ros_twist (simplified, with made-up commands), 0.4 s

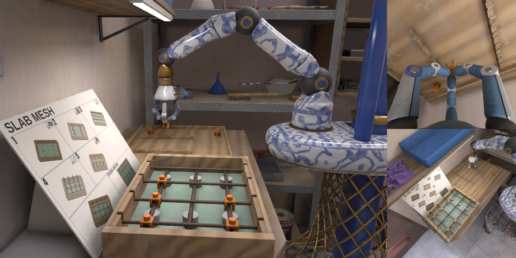R 621 -40 95, 1 -1 -100, 86 52 0, 8, tips 0 -12 132, 11 7 132, -10 6 132. Base. Camera 454 1145 390, 5 -96 -26, -100 -5 1

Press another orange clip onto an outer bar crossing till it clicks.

twist: {linear: {x: -0.123, y: 0.254, z: 0.021}, angular: {x: 0.01, y: 0.00, z: 0.02}}
gripper: {position: 0.007}
thumb: {thumb_x: 0.000, thumb_y: 0.000, thumb_z: 0.000}
index: {index_x: 0.000, index_y: 0.000, index_z: 0.000}
middle: {middle_x: 0.000, middle_y: 0.000, middle_z: 0.000}
cmd_vel: {linear: {x: 0.000, y: 0.000}, angular: {z: 0.000}}
